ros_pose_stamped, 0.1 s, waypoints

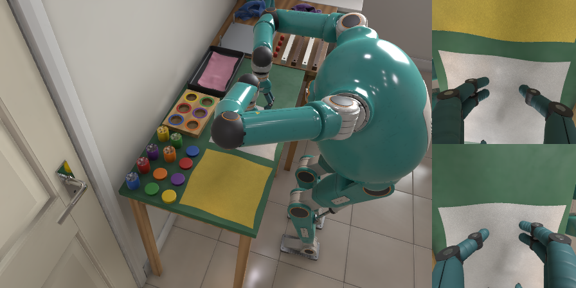R 353 -15 38, -2 0 -100, -100 -1 2, 50, tips 0 -34 146, 12 33 147, -12 33 147. L 360 141 37, -2 0 -100, 100 0 -2, 50, tips 0 34 145, 12 -33 147, -12 -33 147. Base. Camera 181 1010 1009, 21 -62 -76, -94 -33 1
right_pose: {position: {x: 0.3533, y: -0.0153, z: 0.0378}, orientation: {x: 0.709, y: -0.705, z: -0.009, w: 0.007}}
right_gripper: {position: 0.0502}
right_thumb: {thumb_x: 0.0000, thumb_y: -0.0342, thumb_z: 0.1458}
right_index: {index_x: 0.0115, index_y: 0.0332, index_z: 0.1466}
right_middle: {middle_x: -0.0115, middle_y: 0.0330, middle_z: 0.1468}
left_pose: {position: {x: 0.3598, y: 0.1413, z: 0.0374}, orientation: {x: -0.706, y: -0.708, z: 0.008, w: 0.007}}
left_gripper: {position: 0.0498}
left_thumb: {thumb_x: 0.0000, thumb_y: 0.0342, thumb_z: 0.1454}
left_index: {index_x: 0.0115, index_y: -0.0329, index_z: 0.1466}
left_middle: {middle_x: -0.0115, middle_y: -0.0325, middle_z: 0.1466}
base: {forward: 0.0000, left: 0.0000, turn_left: 0.000}

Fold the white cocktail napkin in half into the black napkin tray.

right_pose: {position: {x: 0.3543, y: -0.0150, z: 0.0299}, orientation: {x: 0.709, y: -0.705, z: -0.010, w: 0.007}}
right_gripper: {position: 0.0503}
right_thumb: {thumb_x: 0.0000, thumb_y: -0.0337, thumb_z: 0.1457}
right_index: {index_x: 0.0115, index_y: 0.0327, index_z: 0.1467}
right_middle: {middle_x: -0.0115, middle_y: 0.0326, middle_z: 0.1467}
left_pose: {position: {x: 0.3605, y: 0.1425, z: 0.0294}, orientation: {x: -0.706, y: -0.708, z: 0.007, w: 0.002}}
left_gripper: {position: 0.0503}
left_thumb: {thumb_x: 0.0000, thumb_y: 0.0344, thumb_z: 0.1454}
left_index: {index_x: 0.0115, index_y: -0.0328, index_z: 0.1464}
left_middle: {middle_x: -0.0115, middle_y: -0.0330, middle_z: 0.1464}
base: {forward: -0.0004, left: 0.0001, turn_left: 0.000}
